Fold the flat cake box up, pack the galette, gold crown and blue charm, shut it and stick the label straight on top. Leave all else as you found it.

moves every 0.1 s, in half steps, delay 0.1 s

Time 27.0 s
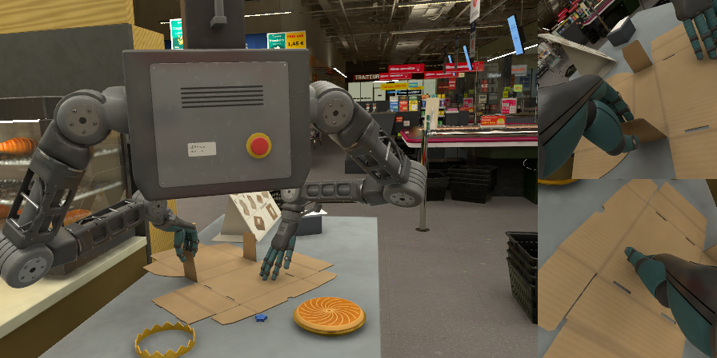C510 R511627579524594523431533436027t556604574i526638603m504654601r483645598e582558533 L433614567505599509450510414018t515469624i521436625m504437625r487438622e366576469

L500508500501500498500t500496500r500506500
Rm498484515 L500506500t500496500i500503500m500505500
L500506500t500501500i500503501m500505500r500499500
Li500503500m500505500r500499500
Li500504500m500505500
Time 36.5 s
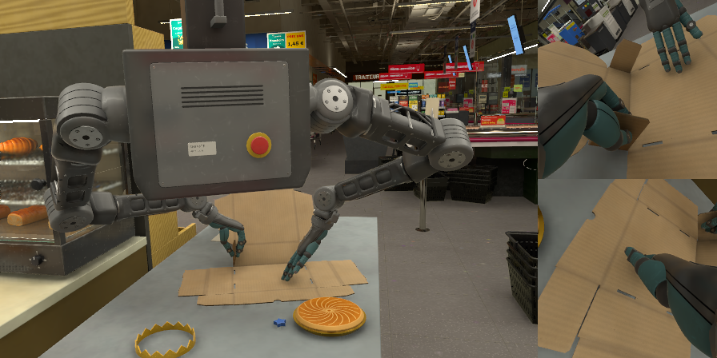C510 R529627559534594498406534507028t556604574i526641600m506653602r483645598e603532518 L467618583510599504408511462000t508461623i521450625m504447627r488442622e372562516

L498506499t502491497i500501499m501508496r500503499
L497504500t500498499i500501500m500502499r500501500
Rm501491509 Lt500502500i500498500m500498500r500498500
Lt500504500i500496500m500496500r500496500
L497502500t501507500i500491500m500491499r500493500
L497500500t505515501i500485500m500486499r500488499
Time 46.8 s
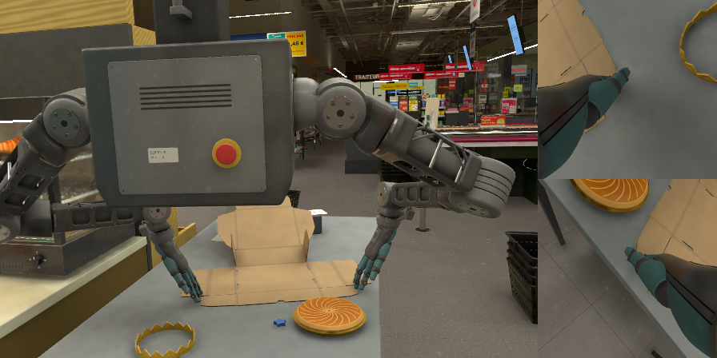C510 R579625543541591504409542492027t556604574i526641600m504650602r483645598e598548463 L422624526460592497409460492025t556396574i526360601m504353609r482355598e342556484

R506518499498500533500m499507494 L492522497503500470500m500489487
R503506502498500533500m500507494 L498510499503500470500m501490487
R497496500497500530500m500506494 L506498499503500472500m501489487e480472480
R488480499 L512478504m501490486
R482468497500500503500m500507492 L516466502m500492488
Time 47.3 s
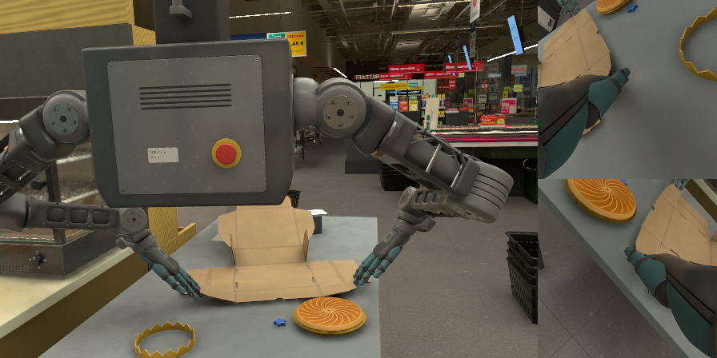C510 R579627543518598501402518492028t556604574i526641600m503653602r483645598e597550463 L422627526482598498402482491029t556396574i526360601m504344599r482355598e336549479

R483460500501500496500m500505494 L520460503499500504500m500495492
R478460499500500493500 L522462504498500509500m500498497
R477462498500500493500m501502497 L524462505498500509500m500501501
R477468498500500493500 L523466502500500507500m500503505
R486480499m501501499 L514478501m500505507
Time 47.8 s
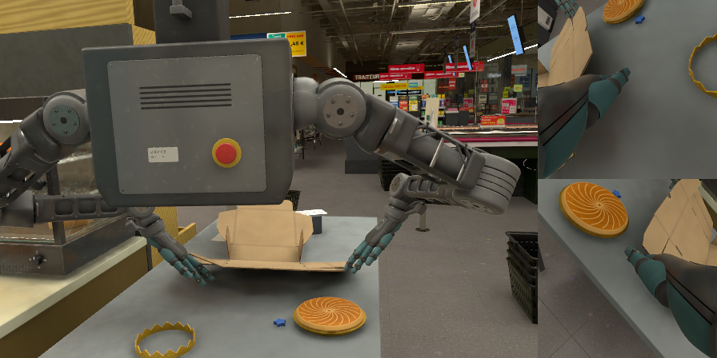C510 R573616542524597502403524491030t556604574i526641600m505657597r483645597e600545462 L428616526477597498403477491031t556396574i526360601m504340593r482355598e339552483

Rm500501499 Lm500505507
R497500500m499501500 Lm500505507
L501500498
R500502500i500500499 L501502498
R501514498m499500500 L504514498
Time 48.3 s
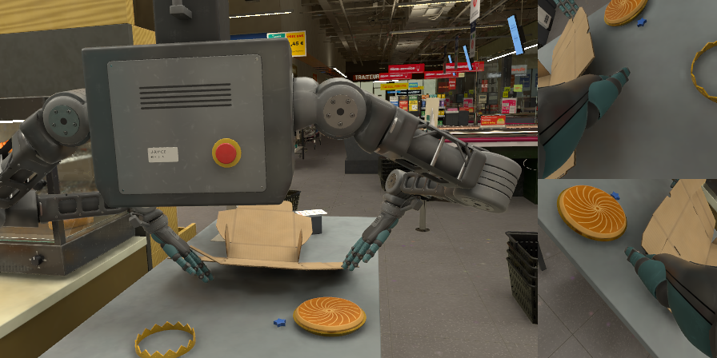C510 R572615542524597502403524491030t556604574i526641600m505656600r483645598e600545462 L428615526476597498403476491028t556396574i526360601m504346602r482355598e339552483

R505528496m499500500 L506528499
R506536495i501504495 L507532500
R509536494 L507532500r500499499
R509536494m500501498 L508532499
R508536493m500500499 L507534500r500499498
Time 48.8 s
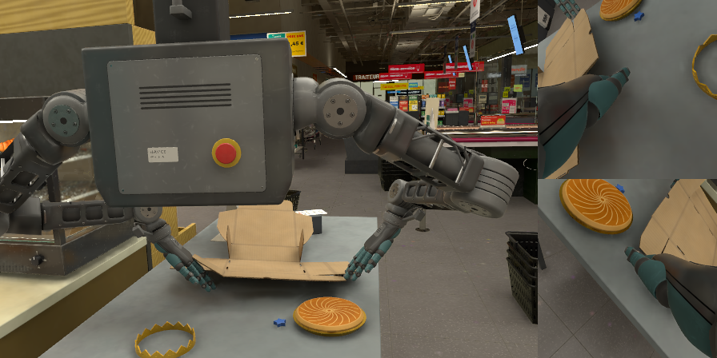C510 R574623541524597502403524491029t556604574i527640601m504655601r482645597e598548461 L430623526476597498403476491028t556396574i526359601m504346602r482354597e342556482

R506536495i500503496 L507532500
R508532496 L506530499r500500499
R511514498m501501498 L503520500i500501500m500499499
R513492502 Li500497496r500498497
R504458511 L500500500m500499498
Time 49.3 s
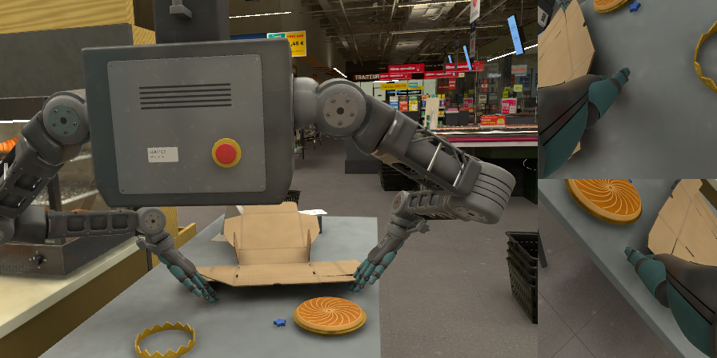C510 R577629540524597502403524491027t556604574i526641601m504651605r483645598e598549461 L431629526476597498403476491028t556396574i526361603m504346601r483357600e344559482

R483432520500500497500m500503496 L500498500499500502500m500500499
R451438523501502496500m500503496 Lm500501500r500497497
R421462523501504496500r499501499 Lm500501501
R401480523501504496500 Li500501500
R398484524501504496500 Li501497496r500498498
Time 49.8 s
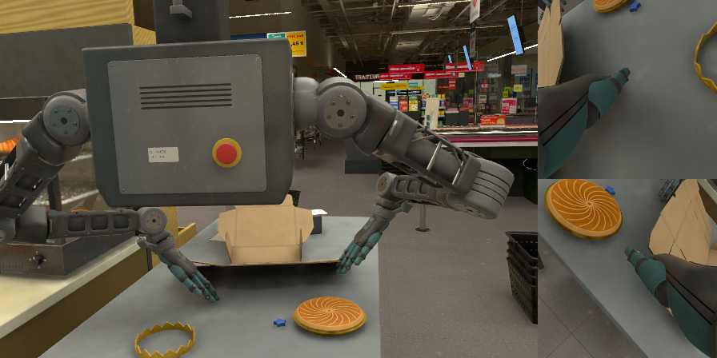C510 R562616546527596502404527493027t556604574i526641601m505651605r483645598e596550466 L431629526475597498403475492028t556396574i526360601m504347601r483355597e344559482

R399484525499502494500r499501498 Lr500500499
R399482525499502494500r499502498 Lr500500499
R398482524501504496500r499501498
R405484521501504496500 Li500501500r500499498
R440492513 Li500497496
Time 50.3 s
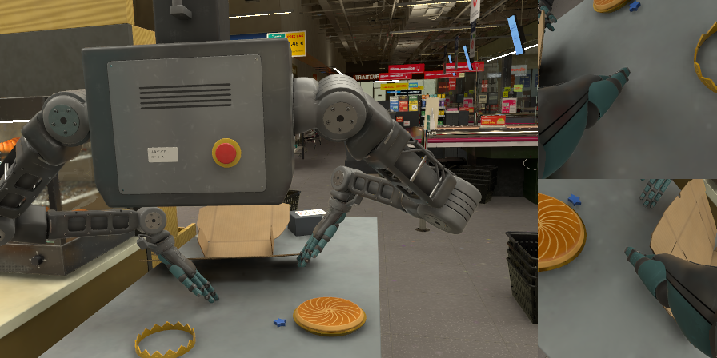C510 R538612552532595501405532496027t556604574i526641601m505651605r482646597e588558476 L431629526475597498403475492028t556396574i527359600m504347602r483357600e344559482

R479496505r499501498
R501500498
Rr499503496
Rr499503495 Li500501500
Rr500503494 Li500497496
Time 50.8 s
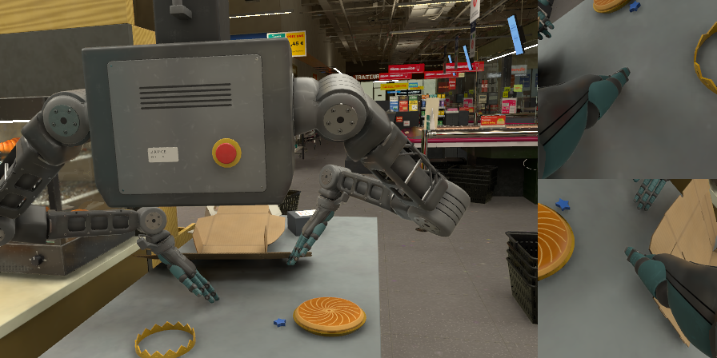C510 R533612553533594501406533496027t556604574i526641601m505651605r482643601e584561480 L431629526475597498403475492028t556396574i526359600m504347602r483358601e344559482

Rr500503494
Rr500503494
Rr500501496
Rr499501497
Li500501500
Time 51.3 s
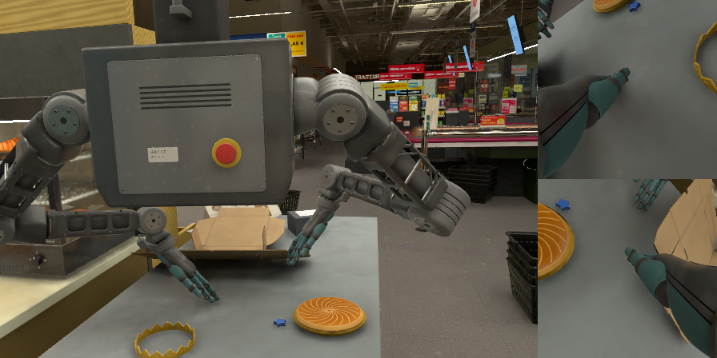C510 R533612553533594501406533496027t556604574i526641601m505651605r483645594e584561480 L431629526475597498403475492028t556396574i526359600m504347602r483358601e344559482

R500502500r499501499 L500492497i501497497
R500514497 L498462489i500501500
R500528493 L493432482i501496495
R500532493r499500501 L485416486
R502532494r499500502 L481414496
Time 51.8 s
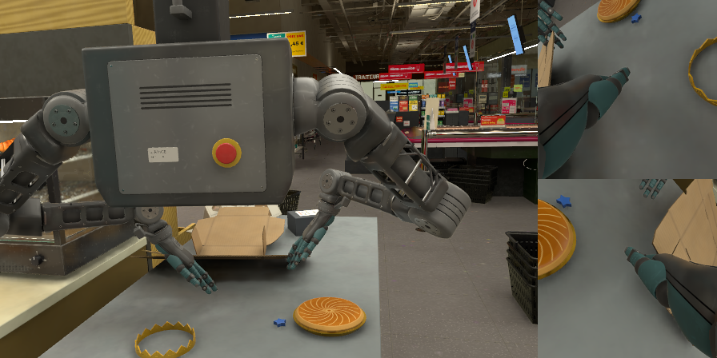C510 R533616552533594501406533496027t556604574i526641600m505651605r482646593e584561479 L430619523476597498403475492027t556396574i526361602m504347602r483358601e341556482

R502530494 L480414503
R502530494 L482422501
R501528496r500499501 L488454499i500497496
R501528496r500499502 L497484500
R503522492 L502500501
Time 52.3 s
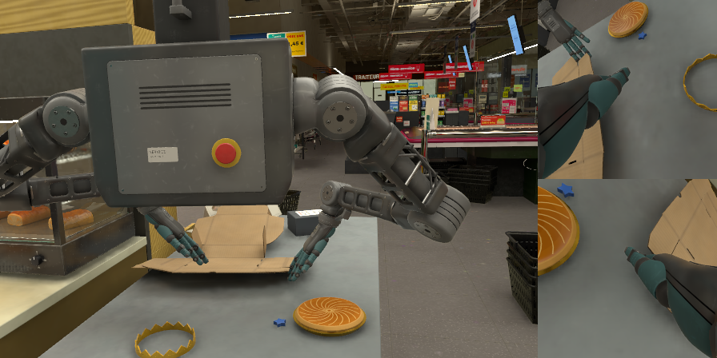C510 R534624550533594501406533496027t556604574i526641600m505651605r482645596e583563477 L426601523475597498403475492028t556396574i526360601m504347602r483358601e335545484

R504516488r500499502
R504508485r501499501
R503502482
R503500480 L500500500
R503500480
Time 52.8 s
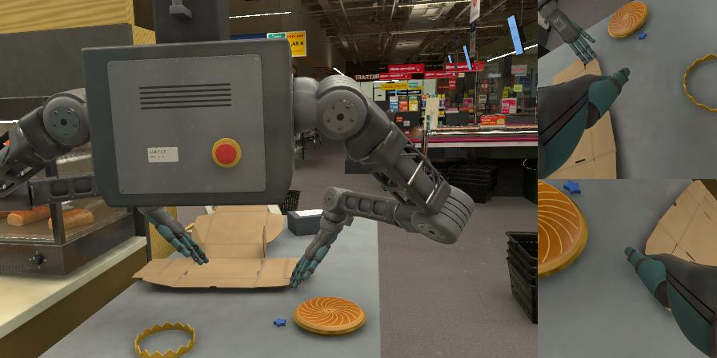C510 R535626546533594501406533496027t556604574i526641600m505651605r483644598e585563473 L426601523475597498403475492028t556396574i526360601m504347602r483358601e335545484

R503500480
R504500481
hold
hold
hold
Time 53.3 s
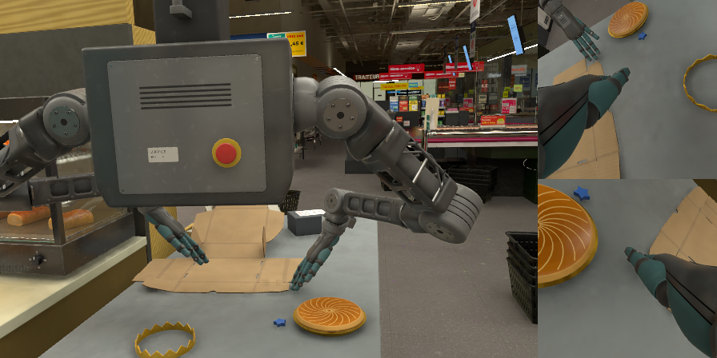C510 R535626542533594501406533496027t556604574i526641600m505651605r483644598e587562470 L426601523475597498403475492028t556396574i526360601m504347602r483358601e335545484

R500500500 Le502508494
Le509524482
Le517540470
Le523548465
Le529552461
